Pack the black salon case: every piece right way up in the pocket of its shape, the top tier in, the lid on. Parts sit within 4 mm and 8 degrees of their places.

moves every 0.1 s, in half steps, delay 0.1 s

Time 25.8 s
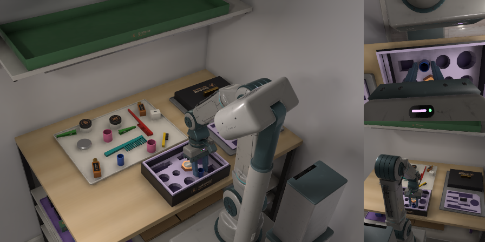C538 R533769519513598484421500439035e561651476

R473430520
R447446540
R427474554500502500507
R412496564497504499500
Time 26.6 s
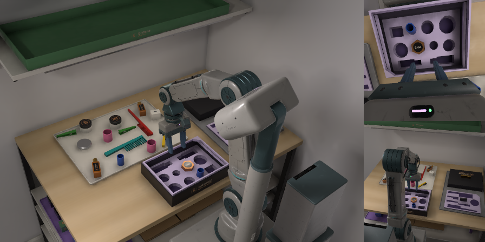C538 R507757537513598483419500441050e551654488

R411504565500504500500
R418510561
R427518554
R449524539501502502500
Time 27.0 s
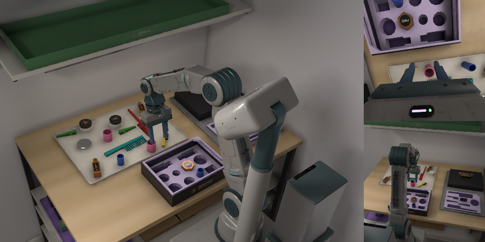C538 R490759549513598482418500443050e539660502

R467526523
R486518512
R496510505
hold
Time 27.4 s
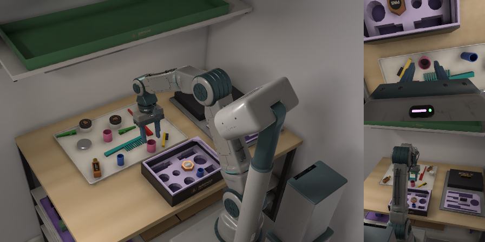C538 R484763554512598482418500443050e533665509

hold
hold
R500512500
R500524500
R500534500
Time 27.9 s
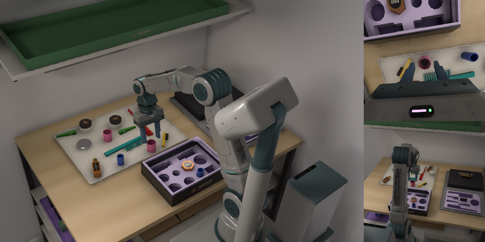C538 R484764554512598483418500443050e533665509

R500534500
R502526499
R500518500
hold
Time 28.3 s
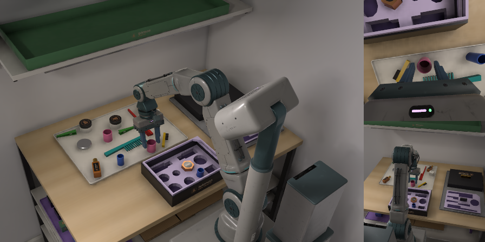C538 R484770554512598482418500443050e531667511

hold
hold
R500500500500500500460
R500500500500500500460
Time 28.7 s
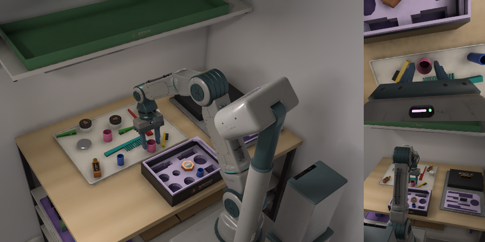C538 R484771554512598482418500443050e531667511

R500500500500500500463
hold
R502488499
R504470495
R513446483
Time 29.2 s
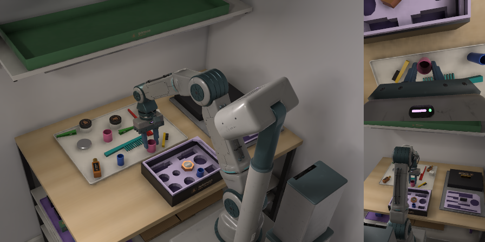C538 R484771554512598482418500443036e531667511

R530430464500498500500
R546424448
R553426440499498498500
R557448435499498498500
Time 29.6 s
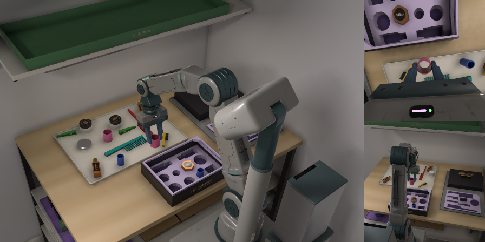C538 R489758548512598483418500443036e538660502

R564478426499496498500
R570508421
R570524421498496501500
R568532422
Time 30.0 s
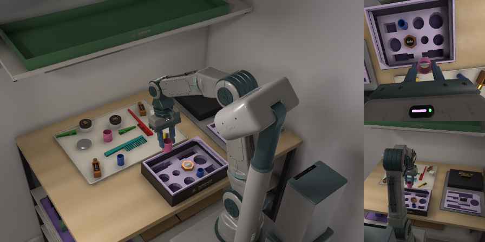C538 R502752533513598483419500441036e550654488

R568536422500496500500
R564536426
R558534432499496498500
R546530448
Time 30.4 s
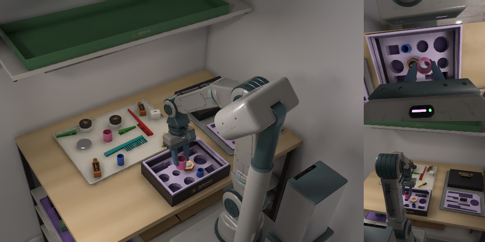C538 R516759518513598484421500439036e559651476

R529528467
R514522485
hold
R501502497
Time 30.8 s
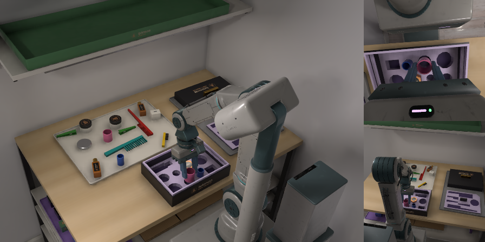C538 R523765510513598483421500438036e562651472

hold
R500500500
hold
R499502503
R498504501
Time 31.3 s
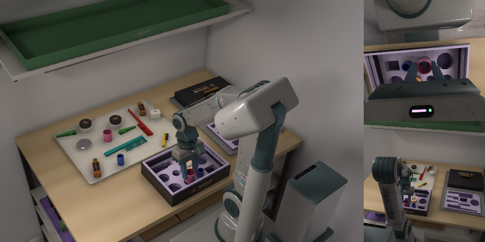C538 R523765510513598483421500438036e562651472

R498508501
R500510500
R500512500
R500512500
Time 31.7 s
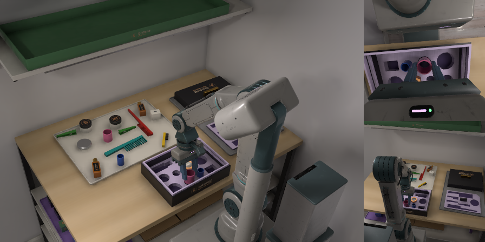C538 R523767510513598483421500438036e561651473

R500512500
R502512499
R500512500503500501500
R500512500
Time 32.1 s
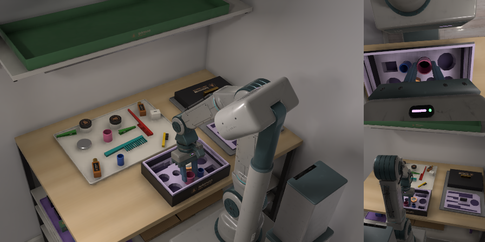C538 R523769510513598483421500438036e560651475

R500508500500500500500
hold
hold
R500500500
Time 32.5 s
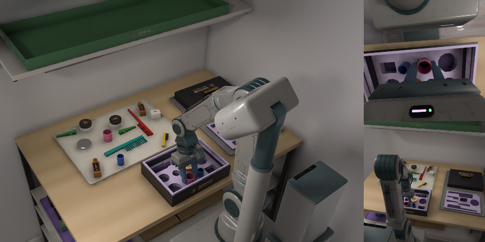C538 R523771510513598484421500438036e559651476

hold
R500500500500500500510
hold
hold
hold
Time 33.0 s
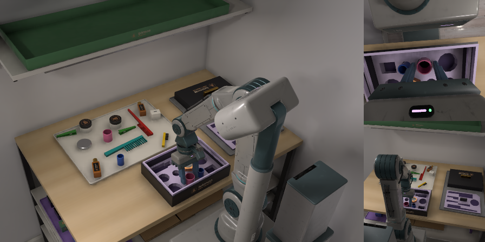C538 R523771510513598484421500438046e559651476

R500492500
R500474500
R494450501
R479432508501500502500
R453434515504500502500
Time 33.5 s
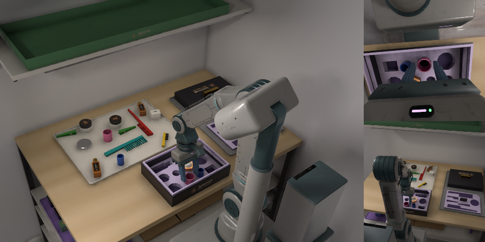C538 R522766510513598484421500438046e562651473

R425462527505502504500
R406490533506504503497
R396502537507504505500
R395502535508502507497
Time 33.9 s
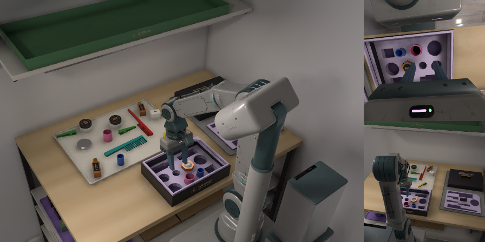C538 R509757515511598487420501439045e559651475

R395502535507502508500
R395504538507504508500
R395502538508504507500
R395502535508502507497
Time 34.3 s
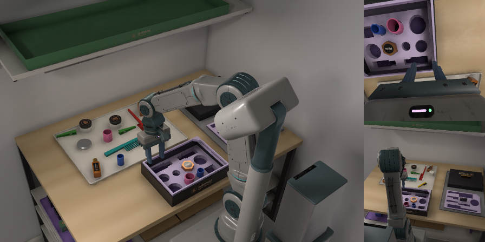C538 R488758522507599491419500441042e547654486

R395502535508502507500
R400506535508502507500
R412514532507502505500
R429522525506502506500
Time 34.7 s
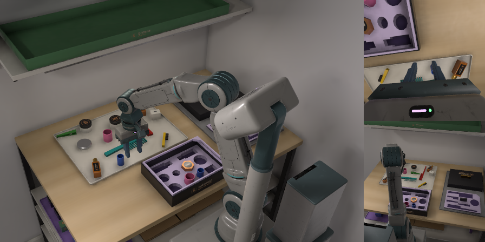C538 R467758529503600497418500442039e535659494

R452526516
R475522509
R491514505
hold
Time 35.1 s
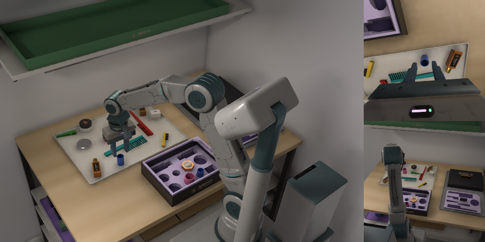C538 R456763532501600499418500443039e527664499

hold
hold
hold
R500512500
R500524500
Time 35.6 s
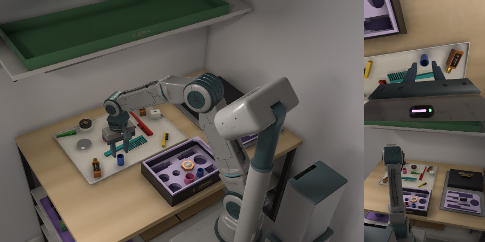C538 R456764533500600499418500443039e526664499

R500534500502500499500
R500534500
R500526500
R501518502
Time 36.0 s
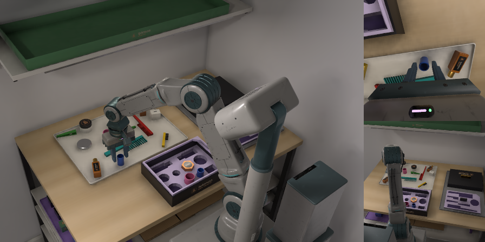C538 R456770533501600500418500443039e524665500

hold
hold
hold
R502500499500500500461
hold
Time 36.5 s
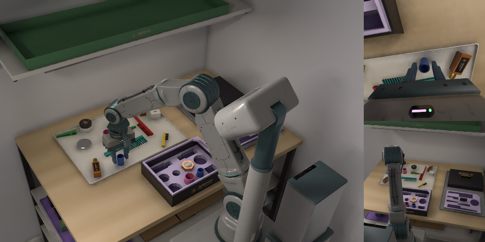C538 R456772533501600500418500443039e523666501

hold
hold
R503488501
R504470500
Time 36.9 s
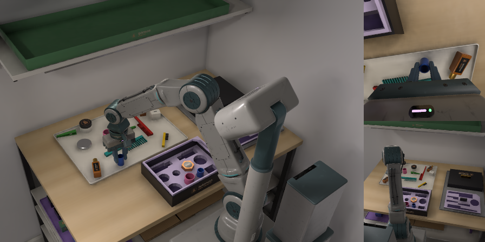C538 R456772533501600500418500443025e524666501

R522450494
R549442488
R573438483500498500500
R583438480
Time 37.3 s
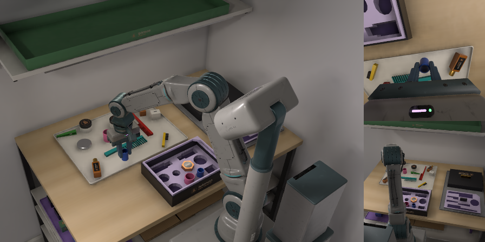C538 R463762531500600500418500443025e530662497

R587448478499496498500
R590462476
R594480476499496498500
R597496476
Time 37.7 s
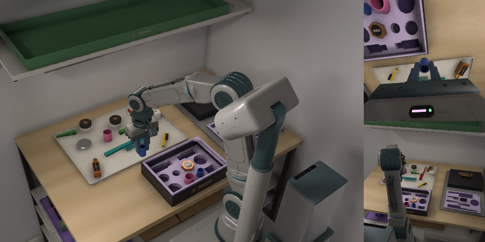C538 R480753527500600500419500441025e545654487

R595518477500496500500
R591538478
R583548480
R573548483499498498500
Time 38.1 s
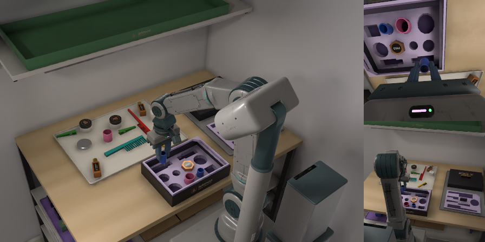C538 R499757522500600500420500439025e557651477

R558542488
R538534490500498500500
R520522495
R508510498
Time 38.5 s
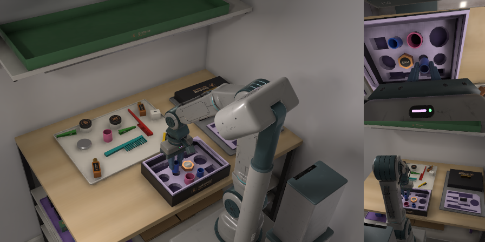C538 R509765520500600500421500438025e560651474

hold
hold
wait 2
R500502500
R500504500
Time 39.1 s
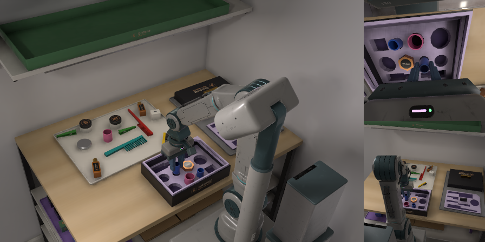C538 R510766520500600500421500438025e560651474

R501508502
R501510502
R500512500
R500512500
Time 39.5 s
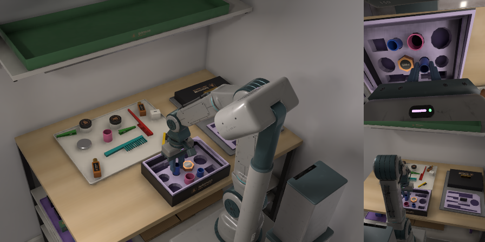C538 R510767520500600500421500438025e560651475

R500512500
R500512500
R500512500
R500512500
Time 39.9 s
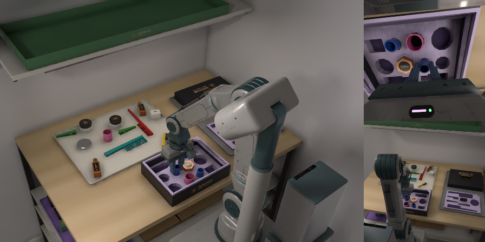C538 R510770520500600500421500438025e558651476

R500510500
hold
hold
hold
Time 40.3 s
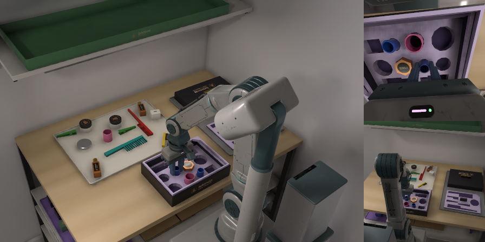C538 R510772520500600500421500438025e557651478

R500500500500500500510
hold
hold
hold
R500490500
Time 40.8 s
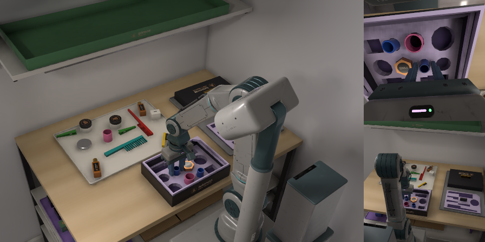C538 R510772520500600500421500438035e557651478

R500466500
R494440506500502500500
R475422517500508500500
R448430534500518500500
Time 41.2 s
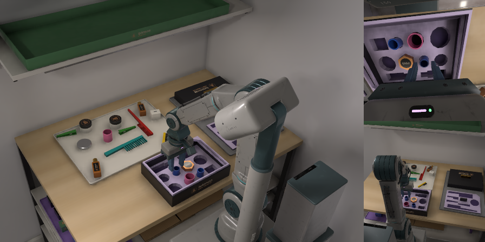C538 R509764520500600500421500439035e560651474

R418460554500528500500
R398490568500534500504
R388506574500538500500
R388506574500538500506
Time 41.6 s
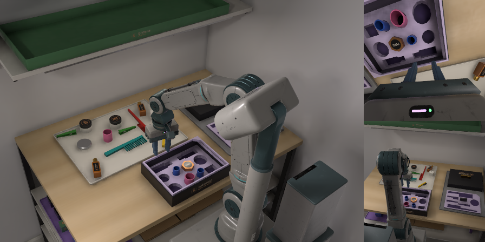C538 R492756532501600500410501456039e553652481

R390504573500538500500
R388504574501538502505
R388504574501538502500
R388506574501538502500
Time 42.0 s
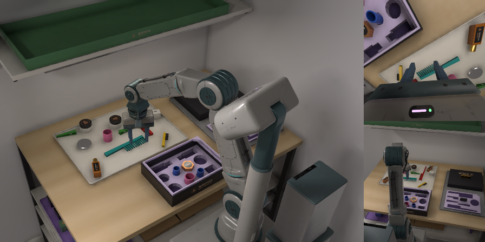C538 R470757546501600500402501481048e536659497

R390506573501538502500
R393508571501536502500
R403514565501532502500
R422522552501526502500
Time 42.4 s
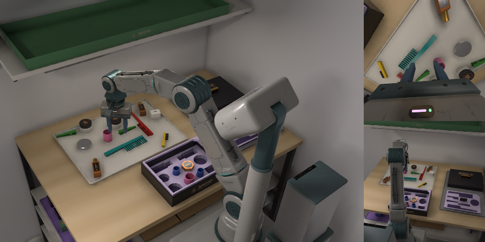C538 R448759560501600499400501507048e518673509

R446526534501518502500
R470524520501510502500
R489516509
hold
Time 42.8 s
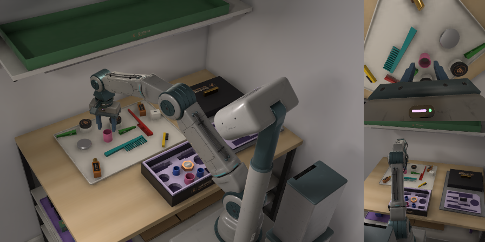C538 R439763566501600499402501518048e508685515

hold
hold
R501512502
R501524502500502500500
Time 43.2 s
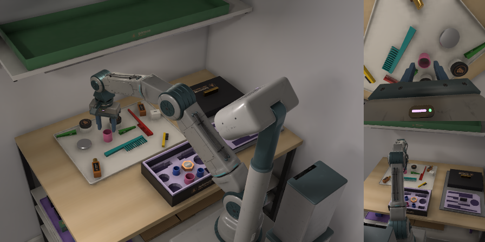C538 R439764566500600500402500518048e507685515

R501536502
R501534502
R502528499
R500518500500500500460
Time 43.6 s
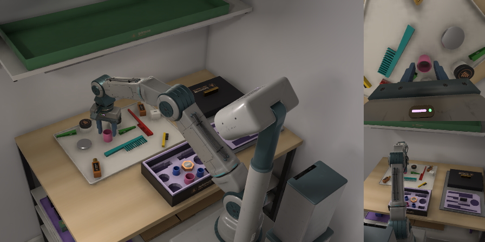C538 R439770567500600499402500519048e507687516

R500508500500500500460
R500502500500500500460
hold
R500498500
R503478498
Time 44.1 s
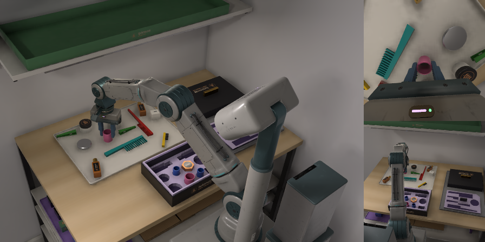C538 R439772567500600499402500519036e506687516

R513456490
R542446464500504500500
R570456437500506500500
R588464420500508500500
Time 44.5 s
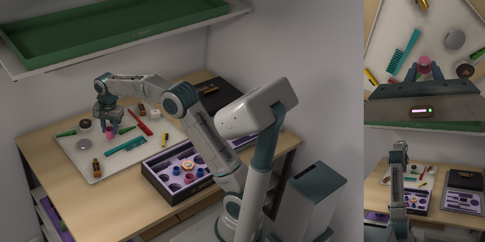C538 R444764562500600499402500521036e510682513

R592470415500508500500
R593474417499508498500
R593474417499508498500
R593472417499510498500
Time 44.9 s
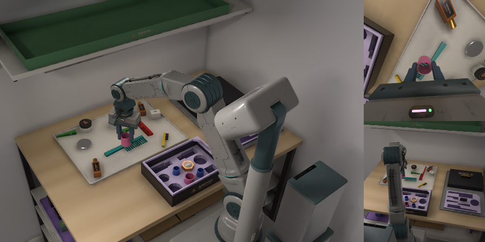C538 R462758546500600500403500526036e525665500

R595474416497510499500
R595476416497510499500
R595482416499508498500
R592490415499508498500
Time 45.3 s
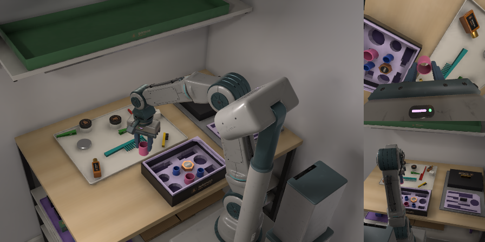C538 R481753529500600500405500532036e543655486

R588506420499508498500
R568538438499508498500
R543564459
R522568478
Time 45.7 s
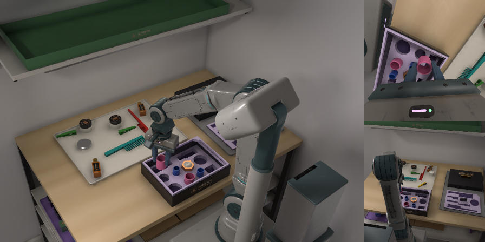C538 R497757515501600500407500537036e559651474

R512550489
R505526497
hold
hold
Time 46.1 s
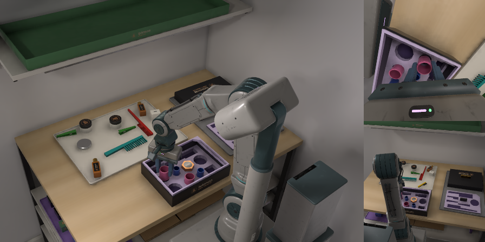C538 R499766513501600500407501537036e556651476

R500498500
hold
R499500498
R498504501
R498506501500502500500
R498510501
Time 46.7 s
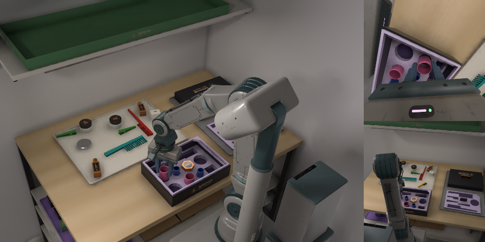C538 R499766513501600500407501537036e556651476

R500512500
R500512500
R500512500
R500512500
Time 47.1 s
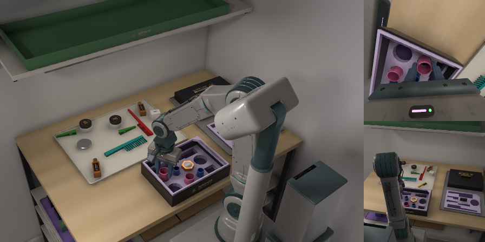C538 R499768513501600500407501538036e554652477

R501512502
R501512502
hold
R500504500
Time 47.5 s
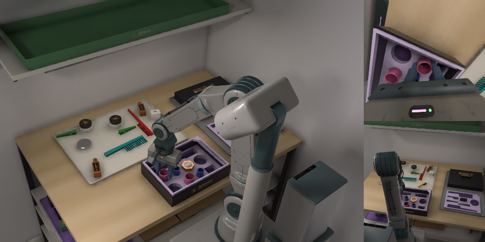C538 R499771513501600500407501538036e553652478

hold
hold
R500500500500500500510
hold
hold
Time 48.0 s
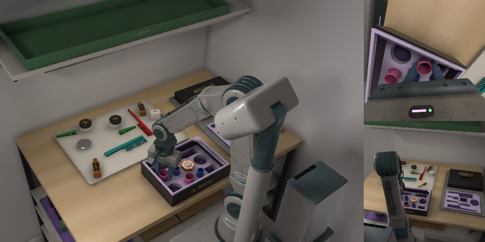C538 R499771513501600500407501538038e553652478

hold
hold
R500482500
R500458500
R490436515
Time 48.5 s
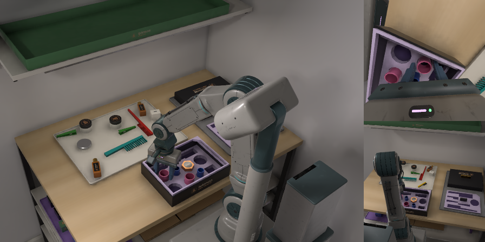C538 R499769513501600500407501538046e553652478

R476426535
R455444563
R439472586500502500503
R429498601500504500500
